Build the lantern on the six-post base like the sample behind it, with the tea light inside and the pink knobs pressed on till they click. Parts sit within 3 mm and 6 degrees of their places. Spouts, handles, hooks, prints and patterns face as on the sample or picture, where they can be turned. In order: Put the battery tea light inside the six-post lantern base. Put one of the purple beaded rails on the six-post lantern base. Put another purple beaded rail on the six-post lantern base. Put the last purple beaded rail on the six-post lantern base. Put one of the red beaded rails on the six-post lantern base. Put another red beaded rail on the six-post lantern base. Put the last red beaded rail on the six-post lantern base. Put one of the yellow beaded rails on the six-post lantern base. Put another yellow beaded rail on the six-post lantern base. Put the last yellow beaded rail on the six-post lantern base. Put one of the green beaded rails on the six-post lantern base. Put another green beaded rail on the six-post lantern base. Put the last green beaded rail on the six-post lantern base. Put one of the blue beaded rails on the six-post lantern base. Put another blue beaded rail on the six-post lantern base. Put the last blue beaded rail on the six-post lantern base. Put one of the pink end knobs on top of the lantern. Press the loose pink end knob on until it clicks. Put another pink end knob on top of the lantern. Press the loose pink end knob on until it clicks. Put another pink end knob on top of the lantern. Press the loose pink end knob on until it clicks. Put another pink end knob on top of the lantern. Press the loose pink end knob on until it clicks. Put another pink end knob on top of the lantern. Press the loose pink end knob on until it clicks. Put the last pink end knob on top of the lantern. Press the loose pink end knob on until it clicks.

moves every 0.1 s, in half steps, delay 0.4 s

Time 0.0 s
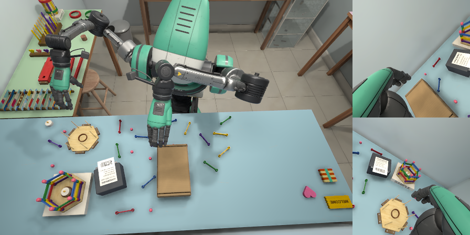C561 R392657362500600499484499401096t515488623i521606624m504606625r487607622l472604602e400640464 L485644318501600501517499599096t515512623i521394624m504394625r487393622l472396602e570623350

hold
R501492502e492504499 L500492503e496508491
R501476504e479506495 L501474504e488514479
R501456504498500501500e471496494 L502454506497500500500e481510477
R501442504e471482491 L502442506e476502483
R501444504e475474489 L501444504e475496489
R501452502500500500500e480470490 L502454499e477494492
R500460497e484468494 L499462496e480492497
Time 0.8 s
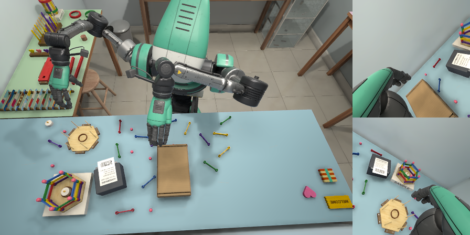C561 R392654363500600499484499401096t515488623i521606624m504606625r487607622l472604602e398641464 L485640318501600500517499599096t515512623i521394624m504394625r487393622l472396602e569625348

R499466496e487464495 L498470494503500500500e480496497
R501478494502500499500e489466498 L498480494e479508495
R501494494e493482493 L499494496e480520492
Re498496497 L500504497e488520494
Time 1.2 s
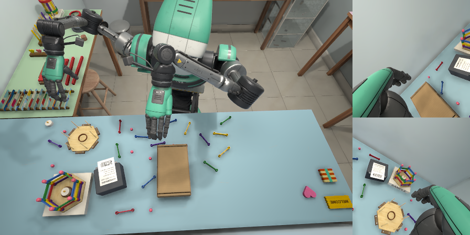C561 R392643363499600498483498401096t515488623i521606624m504606625r487607622l472604602e393636462 L486629319501600499517501599096t515512623i521394624m504394625r487393622l472396602e564624346

hold
hold
hold
R491516504t500501500i500499500m500499500r500499500l500499500 L507512500e514500499
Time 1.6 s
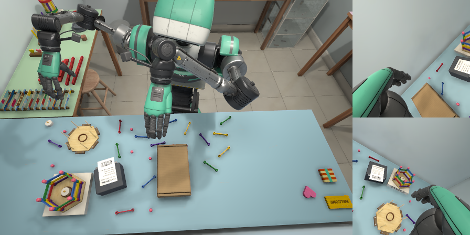C561 R392639362500600499483499401096t515488623i521606624m504606625r487607622l472604602e391630461 L485626318500600500517500599096t515512623i521394624m504394625r487393622l472396602e560625345

R477540502t500506501i500494501m500493500r500493500l500495503 L518530494e538504498
R453562499t500511501i500489501m500488500r500488500l500492504 L550540481e577500501
R434574498t500515501i500486501m500488500r500488500 L582534473e607492509
R420580501501502502500t500513500i500488500m500488500r500488500l501493503 L607522470e621484521
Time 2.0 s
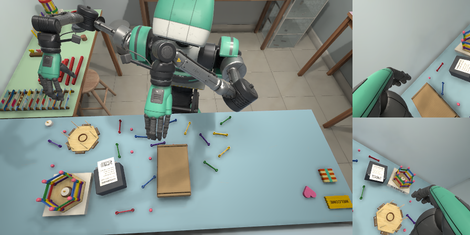C561 R392640362500600499483499401096t515488623i521606624m504606625r487607622l472604602e391631461 L485627317501600500517500599096t515512623i521394624m504394625r487393622l472396602e559626344

R415580502t500512500i500489500m500488500r500488500l501494503 L615510472e612496526
R411578503t500506500i500490500m500488500r500488500l500490503 L619500476e604510529
R410580498500502500500t500506500i500495500m500495500r500495500l500490502 L616498480
R410578498t500501500i500501500r500496500l500495500 L618492486
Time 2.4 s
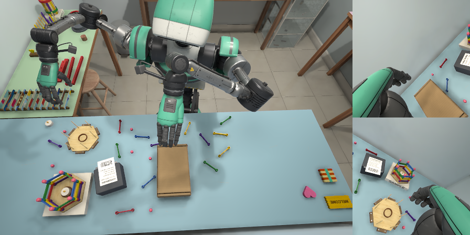C561 R381653362500600499484499401077t515501624i521592626m504594625r488594622l472596606e393631465 L497634314501600500517500599096t515512623i521394624m504394625r487393622l472396602e573626345

R411578500t500511500i500496500m500498500l500498499 L619490491
R411578500500502503500t500501500i500498500l499506498 L621486497
R411578500t500506500i500496500l499502498 L620486502
R413580499t500498500i500500499l499501499 L619484508e574516558
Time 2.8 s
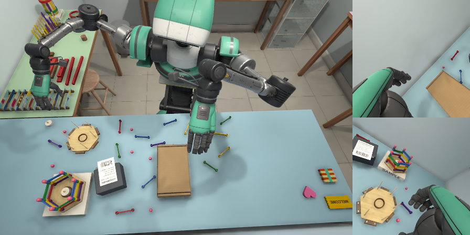C561 R364669362500600500482500402057t515510624i521582626m504583625r488582622l473583611e393633465 L520635309500600500517500599096t515512623i521394624m504394625r487393622l472396602e595627350

R416582499500502500500i500501500l499499498 L617484512e569514561
R418586500i500501500 L616482518
R423586499l500501499 L617484522
R437582498t500499500 L616484528
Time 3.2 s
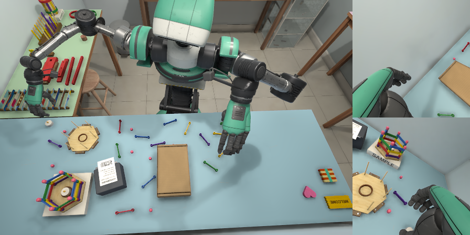C561 R345685362500600500481500402050t515515624i521580626m504581625r488581622l473583611e389636460 L544632309500600500517500599096t515512623i521394624m504394625r487393622l472396602e611632359

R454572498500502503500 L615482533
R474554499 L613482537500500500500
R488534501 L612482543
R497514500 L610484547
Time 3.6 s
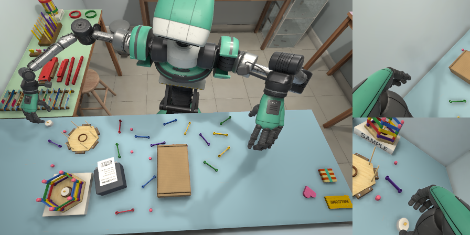C561 R329702362500600500481500402051t515514624i521581625m504581625r488581622l472582609e385642450 L568629312500600500517500599096t515512623i521394624m504394625r487393622l472396602e623636371

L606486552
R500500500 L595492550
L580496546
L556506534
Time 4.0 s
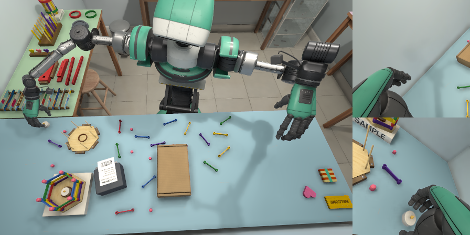C561 R324712362500600500480500402052t515514624i521581625m504581625r488581622l472583609e384646444 L590626320500600500517500599096t515512623i521394624m504394625r487393622l472396602e632639385

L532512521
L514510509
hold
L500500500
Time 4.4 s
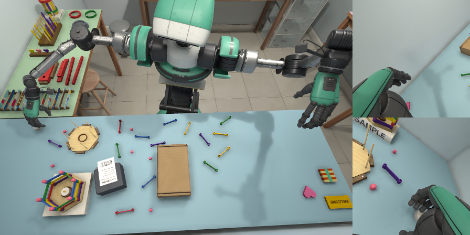C561 R324713362499600500480500402052t515514624i521581625m504581625r488581622l473583609e384647444 L609624329500600500517500599096t515512623i521394624m504394625r487393622l472396602e636642397

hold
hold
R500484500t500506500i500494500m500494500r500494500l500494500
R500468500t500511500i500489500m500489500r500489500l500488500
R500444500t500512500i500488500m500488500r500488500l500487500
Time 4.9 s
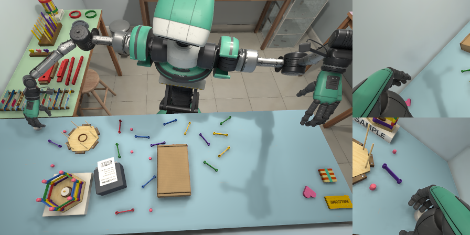C561 R324713362499600500480500402052t515514624i521581625m504581625r488581622l473583609e384647444 L611626331500600501517499599096t515512623i521394624m504394625r487393622l472396602e637643402

R500430500t500503500i500498500m500499500r500494500l500495500
R502426499t501516496i500492498m500496498r500496500l500497500
R500436500t500502500i500497500m500497500
R500454500500500497500t501509498i500494499m500496499l500498500
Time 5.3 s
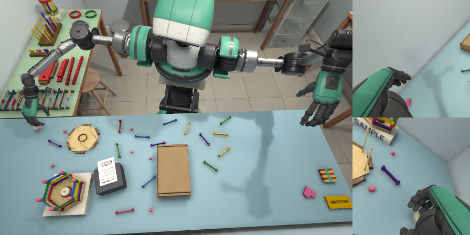C561 R324709362499600500480500402037t515521625i521573625m504573626r488573622l472574609e384646445 L611626331500600501517499599096t515512623i521394624m504394625r487393622l472396602e637643402

R500470500t502519493i499489497m500493498
R500486500t500499500i500501500m500500501
Rt500506499i500497500m500498500
Rt498486504i501507502m500502501
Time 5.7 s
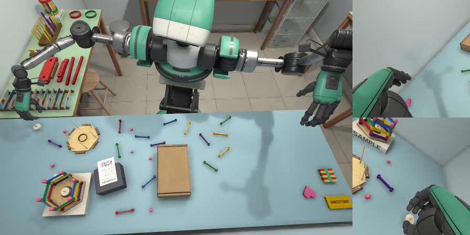C561 R324695362499600500480500402021t515530623i521566625m504568625r488567622l472570609e384644446 L611626331500600501517499599096t515512623i521394624m504394625r487393622l472396602e637643402

hold
Ri500504501m500501501
Rt500496501 B498498504
B493494516
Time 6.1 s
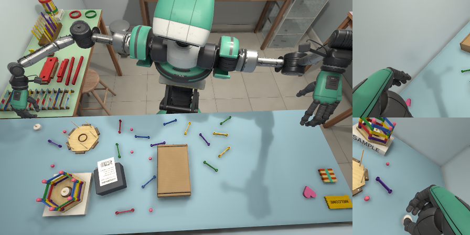C561 R324693362500600500480500402011t516537622i521562624m504565625r488567622l472569609e384644446 L611626331500600501517499599096t515512623i521394624m504394625r487393622l472396602e637643402

B485487533
B477480549
L497494510497500500500 B471474562
B468471570
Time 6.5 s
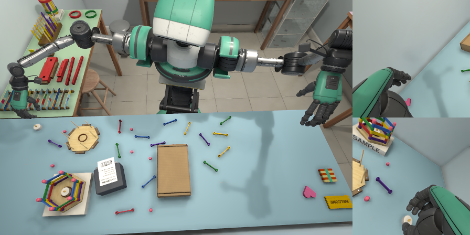C561 R325693361500600500480500402024t515528624i521566625m504566625r488567622l472569609e384644446 L612626332500600501516499599096t515512623i521394624m504394625r487393622l472396602e637643402

B468470573
B469471570
B472474563
R500500497 B477479552
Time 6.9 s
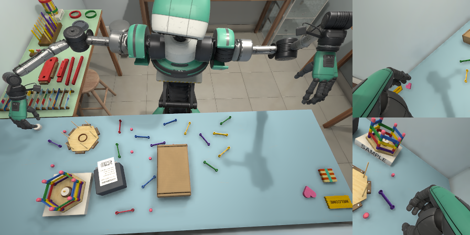C561 R331692345500600500495500400024t515527624i521566625m504566625r488567622l472569609e378644439 L619626358500600500502500600096t515512623i521394624m504394625r487393622l472396602e635643427

B484486536
B492493518
hold
hold
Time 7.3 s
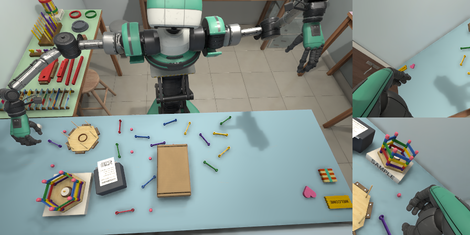C561 R342693326500600500513500401024t515527624i521566625m504566625r488567622l472569609e371644427 L623626393500600500483500599096t515512623i521394624m504394625r487393622l472396602e625643465

hold
hold
hold
R488494511500504500500t500495500i500504500m500505500r500504500l500505500
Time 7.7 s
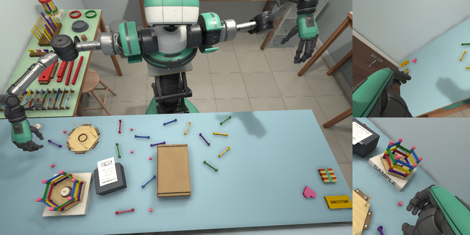C561 R345693322500600500518500402024t515527624i521566625m504566625r488567622l472569609e369644422 L623626402500600500479500598096t515512623i521394624m504394625r487393622l472396602e620643477

R476490522500508500500t500490500i500510500m500510500r500510500l500510500
R455498540500514500500t500487500i500513500m500513500r500512500l500513500
R438512554500518500500r500510500
R425526564500520500500
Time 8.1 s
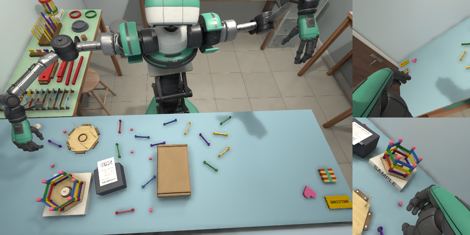C561 R345693322500600500518500402024t515527624i521567625m504566625r488567622l472569609e369644422 L623626402500600500479500598096t515512623i521394624m504394625r487393622l472396602e620643477

R425534566500522500500
R426538565500522500500
R428542564500522500500
R430546560500520500500
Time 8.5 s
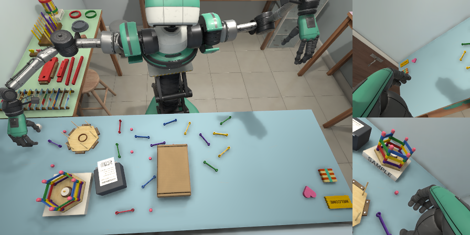C561 R336693330500600500508500400049t515515624i521579625m504579626r488580622l472582609e369642428 L623626401500600500479500598096t515512623i521394624m504394625r487393622l472396602e620643477

R433548558500520500500
R442546549501518502500
R453544541500514503500
R470536527501508502500
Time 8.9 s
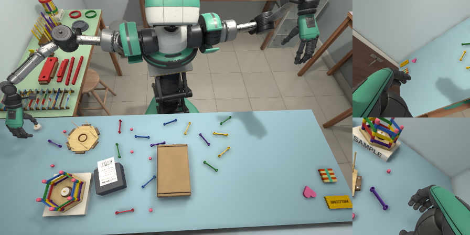C561 R321701343501600500493500400051t515514624i521580625m504580626r488581622l472582609e368640434 L623626401500600500479500598096t515512623i521394624m504394625r487393622l472396602e620643477

R483528514500504500500
R495514503500502500500
hold
R501500502
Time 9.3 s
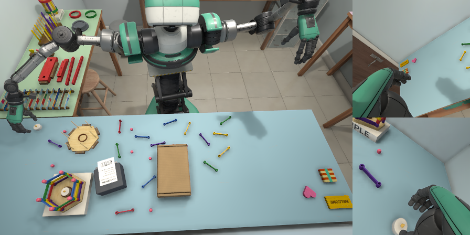C561 R310711353500600500482500402051t515514624i521580625m504580626r488581622l472582609e368642435 L623626401500600500479500598096t515512623i521394624m504394625r487393622l472396602e620643477

hold
L500500500
R500506500
R503518500
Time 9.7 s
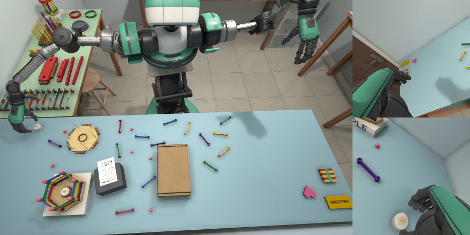C561 R309713354500600500480500402051t515514624i521580625m504580626r488581622l472582609e368643435 L623626401500600500479500598096t515512623i521394624m504394625r487393622l472396602e620643477

R504528502
R504532502
R501528502
R500520500
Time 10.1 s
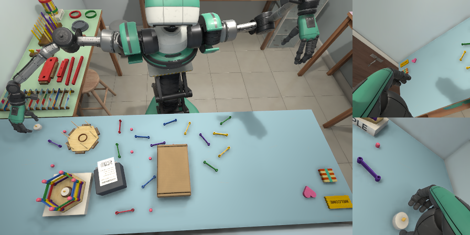C561 R309714354500600500480500402051t515514624i521580625m504580626r488581622l472582609e368643435 L623626401500600500479500598096t515512623i521394624m504394625r487393622l472396602e620643477

R500510500
hold
hold
R500500500
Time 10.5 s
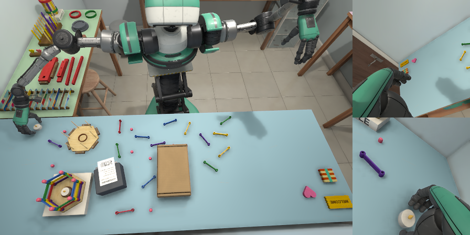C561 R309720354500600500480500402051t515514624i521580625m504580626r488581622l472582609e368645434 L623626401500600500479500598096t515512623i521394624m504394625r487393622l472396602e620643477

hold
Rt500506500i500495500m500495500r500495500l500495500
hold
Rt500506500i500495500m500495500r500495500l500495500
Rt500504500i500495500m500495500r500495500l500495500
Rt500503500i500495500m500495500r500495500l500495500
Rt500503500i500495500m500495500r500494500l500495500
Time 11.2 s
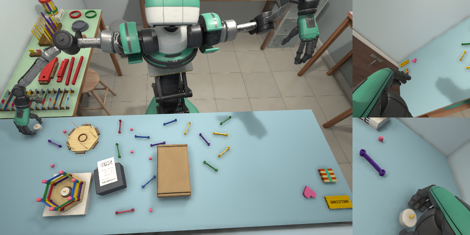C561 R309721354500600500480500402049t515515624i521579625m504579625r488580622l472582609e368645433 L623626401500600500479500598096t515512623i521394624m504394625r487393622l472396602e620643477

Rt500503500i500495500m500495500r500494500l500495500
Rt500504500i500495500m500495500r500494500l500495500
Rt500499500i500499500m500495500r500494500l500495500
Rm500494500r500494500l501495500
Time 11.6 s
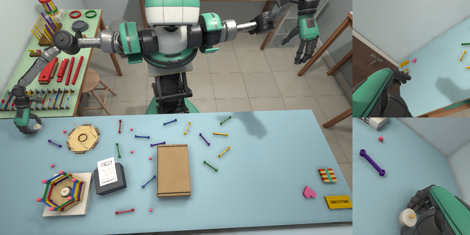C561 R309721354500600500480500402036t515521624i521572625m504572625r488573622l472574609e368645433 L623626401500600500479500598096t515512623i521394624m504394625r487393622l472396602e620643477

Rt500505499i500497499m500499499l501495500
Rt501511498i500494499
Ri500495499
Rm500498499
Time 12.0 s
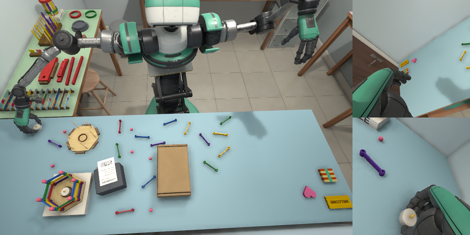C561 R309721354500600500480500402031t515522625i521569626m504567626r488566622l472568609e368645433 L623626401500600500479500598096t515512623i521394624m504394625r487393622l472396602e620643477

Ri500494498
Ri500494499
hold
Rt501509498
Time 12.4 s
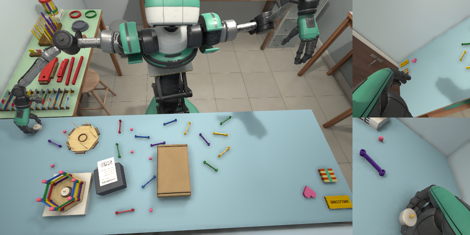C561 R309721354500600500480500402029t515523624i521568626m504567625r488562622l473563609e368645433 L623626401500600500479500598096t515512623i521394624m504394625r487393622l472396602e620643477

hold
R502498499t501510498i499493498
R508482497
R518466497m500497499
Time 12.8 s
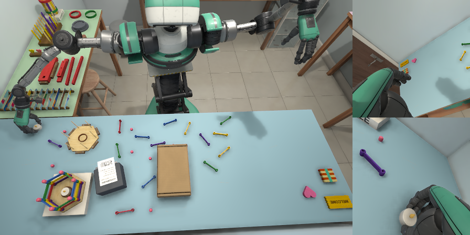C561 R309721354500600500480500402029t515524624i522568626m504567625r488562622l473563609e368645433 L623626401500600500479500598096t515512623i521394624m504394625r487393622l472396602e620643477

R540448494500498500500
R563438489500496500500
R582436483500494500500t500511498i500492498
R589442480500494500500t501512497
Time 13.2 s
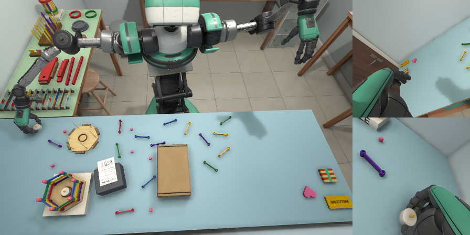C561 R310720354500600500480500402028t515524624i521568625m504567625r488562622l473563609e368645434 L623626401500600500479500598096t515512623i521394624m504394625r487393622l472396602e620643477

R595448478500494500500
R598452479500494497500
R599456480500494497500t501512498
R599460480499494498500
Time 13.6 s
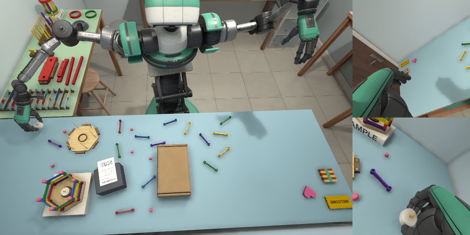C561 R321709352500600500483500402028t515524624i521568625m504567625r488562622l473563609e369637442 L623626401500600500479500598096t515512623i521394624m504394625r487393622l472396602e620643477

R601464479500494500500
R602468478502494499500
R604476477502492499500
R600484478499494498500
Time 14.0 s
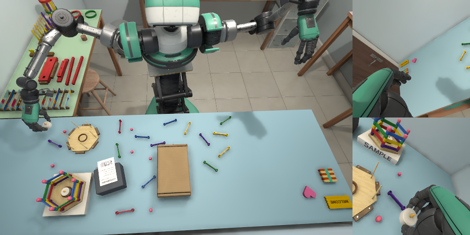C561 R340699347500600500487500401028t515524624i521568625m504567625r488562622l473563609e371627446 L623626401500600500479500598096t515512623i521394624m504394625r487393622l472396602e620643477

R589496480499494498500
R571508486
R546518492
R522520496499498498500
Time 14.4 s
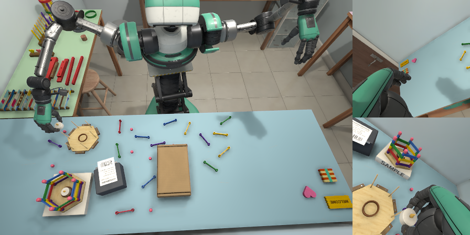C561 R361693343499600501491500400028t515524624i521568625m504567625r488562622l473563609e374620447 L623626401500600500479500598096t515512623i521394624m504394625r487393622l472396602e620643477

R508514497
R502506499
hold
hold
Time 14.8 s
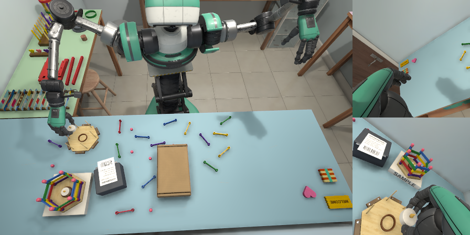C561 R376694340500600500494500400028t515524624i521568625m504567625r488562622l473563609e375616443 L623626401500600500479500598096t515512623i521394624m504394625r487393622l472396602e620643477

R498504501
R497512500
R497530500
R500546500
R500558500
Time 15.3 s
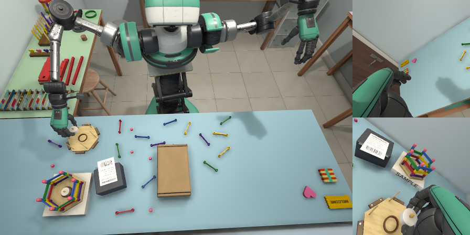C561 R377695340500600500494500400028t515524624i521568625m504567625r488562622l473563609e375617443 L623626401500600500479500598096t515512623i521394624m504394625r487393622l472396602e620643477

R500560500
R498556501
R500548500
R500534500
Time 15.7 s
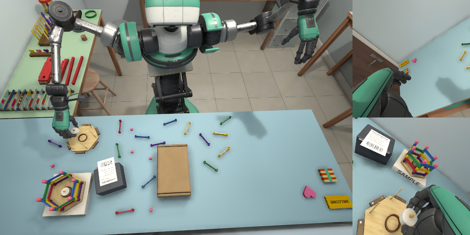C561 R376701340500600500494500400028t515524624i521568625m504567625r488562622l473563609e374618441 L623626401500600500479500598096t515512623i521394624m504394625r487393622l472396602e620643477

R501522502
hold
R500502500
hold
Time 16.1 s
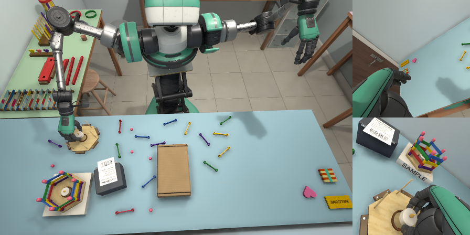C561 R376712339500600500494500400028t515524624i521568625m504567625r488562622l473563609e373620436 L623626401500600500479500598096t515512623i521394624m504394625r487393622l472396602e620643477

hold
hold
R500502500502500499500
R500504500502500496500
R500508500
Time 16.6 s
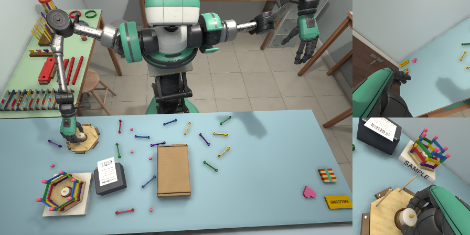C561 R377715339500600500494500400028t515524624i521568625m504567625r488562622l473563609e373621435 L623626401500600500479500598096t515512623i521394624m504394625r487393622l472396602e620643477

R500508500
R500508500
R500508500
R498508501
R498506501
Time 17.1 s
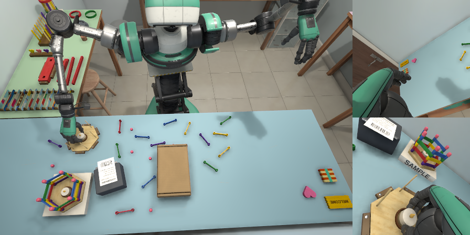C561 R377716339502600501494501400028t515524624i521568625m504567625r488562622l473563609e373622434 L623626401500600500479500598096t515512623i521394624m504394625r487393622l472396602e620643477

hold
hold
R498502501t501509498i499494499m501498500
R498500501t500503500i500498500m500499500
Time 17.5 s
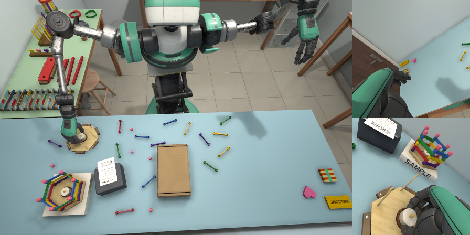C561 R377717339502600500494500400028t515524624i521568625m504566625r488562622l473563609e372623434 L623626401500600500479500598096t515512623i521394624m504394625r487393622l472396602e620643477

R499500498t500499500i500501500m500501500r500501500l500501500
R499498496t500499500i500501500m500501500r500502500l500502500
R499484496t500499500i500502500m500502500r500503500l500503500
R500462497t500498500i500503500m500503500r500503500l500503500
R500432500t500495500i500506500m500507500r500507500l500507500
